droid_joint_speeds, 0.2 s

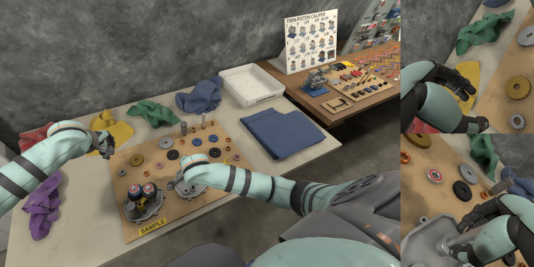R joints 14 31 -40 111 29 -96 92, 410 -180 61, -1 0 -100, 97 -23 -1, 18, tips 12 24 104, 20 55 105, 5 55 105. L joints 59 28 -59 81 59 -71 60, 555 29 161, 0 0 -100, -91 41 0, 33, tips 13 -17 104, 20 -62 106, 6 -62 105. Torso joints 359. Base. Camera 77 -40 688, 57 -33 -75, -49 -87 1

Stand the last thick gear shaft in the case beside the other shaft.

[0.02, -0.05, 0.24, 0.35, 0.34, -0.53, 0.00, 0.78, 0.000, 0.000, 0.000, 0.000, 0.000, 0.000, 0.000, 0.000, 0.000, 0.00, 0.00, 0.00, 0.00, 0.00, 0.00, 0.00, 0.59, 0.000, 0.000, 0.000, 0.000, 0.000, 0.000, 0.000, 0.000, 0.000, 0.000, 0.000, 0.000, 0.00]
